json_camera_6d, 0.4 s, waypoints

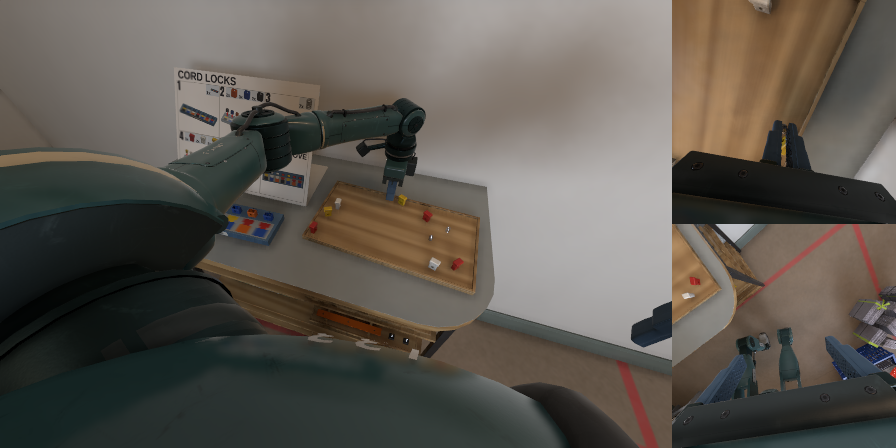R 336 129 219, 0 67 74, 77 47 -43, 110. L 145 -80 698, 0 67 74, 28 -71 64, 8. Base. Head 40 48. Camera 1280, 0 -67 -74
{"right": {"position": [0.336, 0.129, 0.219], "rotation": [0.637, -0.573, 0.516, 0.771, 0.473, -0.426], "gripper": 0.110}, "left": {"position": [0.145, -0.080, 0.698], "rotation": [-0.960, -0.206, 0.190, 0.280, -0.714, 0.641], "gripper": 0.008}, "base": [0.000, 0.000, 0.000], "head": [0.690, 0.837]}

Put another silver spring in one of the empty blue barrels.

{"right": {"position": [0.336, 0.129, 0.219], "rotation": [0.637, -0.573, 0.516, 0.771, 0.473, -0.426], "gripper": 0.110}, "left": {"position": [0.145, -0.096, 0.681], "rotation": [-0.963, -0.196, 0.187, 0.271, -0.712, 0.648], "gripper": 0.000}, "base": [0.000, 0.000, 0.000], "head": [0.690, 0.837]}
